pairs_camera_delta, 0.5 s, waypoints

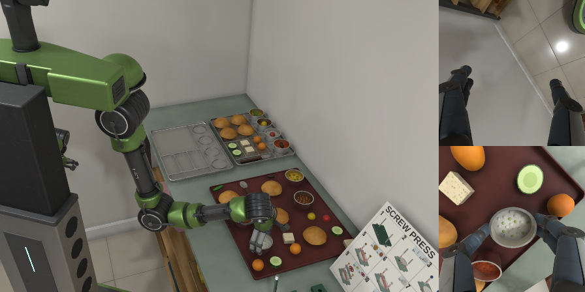R 145 323 1439, -2 80 59, -50 51 -71, 68, tips 0 -42 146, 12 42 147, -12 44 147. L -693 136 1916, 0 52 85, -36 80 -49, 126, tips 0 75 145, 12 -74 147, -12 -74 147. Base. Camera 2002, 3 -80 -59

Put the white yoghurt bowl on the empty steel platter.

R: position x=+0 y=-31 z=-20 rotation rx=-0.1 ry=-0.5 rz=-0.1 grip=-15 thumb thumb_x=+0 thumb_y=+9 thumb_z=-1 index index_x=+0 index_y=-8 index_z=-1 middle middle_x=+0 middle_y=-8 middle_z=-1 | L: position x=+0 y=+0 z=+1 rotation rx=+0.3 ry=-0.2 rz=-0.2 | base forward=+0 left=+0 turn_left=+0.0
